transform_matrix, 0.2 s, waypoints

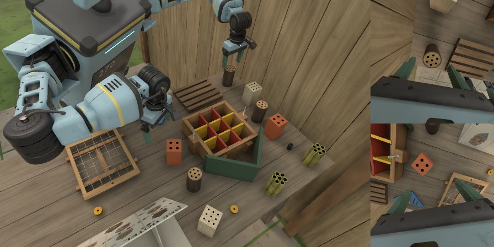R 437 -182 1000, 0 0 -100, 0 -100 0, 110. L 491 373 936, -1 0 -100, -45 -89 1, 80. Base. Camera 748 -591 1651, -29 56 -77, 88 48 2
right matrix: 1.000 0.000 0.000 0.437 0.000 -1.000 0.000 -0.182 0.000 0.000 -1.000 1.000; gripper: 0.110
left matrix: 0.892 -0.452 -0.008 0.491 -0.452 -0.892 -0.004 0.373 -0.006 0.007 -1.000 0.936; gripper: 0.080
base: 0.000 0.000 0.000

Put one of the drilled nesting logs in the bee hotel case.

right matrix: 1.000 0.000 -0.003 0.437 0.000 -1.000 0.000 -0.183 -0.003 0.000 -1.000 1.000
left matrix: 0.896 -0.445 -0.011 0.491 -0.445 -0.896 -0.004 0.373 -0.008 0.008 -1.000 0.936
